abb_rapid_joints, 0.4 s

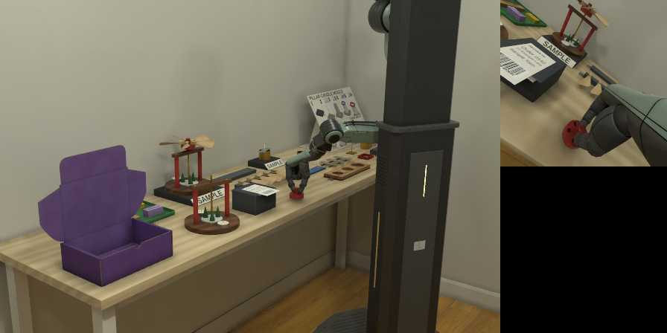R joints -85 -25 120 -31 -74 59, 196 279 45, 0 1 -100, 87 49 0, 1, tips 20 42 148, 21 71 150, 8 53 84, -13 48 74. Torso joints 754. Base. Camera -1748 1265 735, 89 -36 -27, -38 -93 0
MoveAbsJ [-84.6,-25.5,120.1,-30.8,-73.6,58.6], vmax, fine, tool0;
g_MoveTo 1.1;
Set_thumb [19.6,41.9,148.2];
Set_index [21.2,71.4,150.0];
Set_middle [8.1,52.8,83.6];
Set_ring [-13.2,48.4,73.9];
Set_torso [754.0];
Set_base [0.0,0.0,0.0];

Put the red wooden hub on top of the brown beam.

MoveAbsJ [-87.9,-20.2,127.3,-30.8,-86.2,54.8], vmax, fine, tool0;
g_MoveTo 0.2;
Set_thumb [20.6,50.9,146.2];
Set_index [23.1,61.9,146.6];
Set_middle [8.2,52.9,77.3];
Set_ring [-13.2,49.6,69.3];
Set_base [-0.1,0.0,0.0];
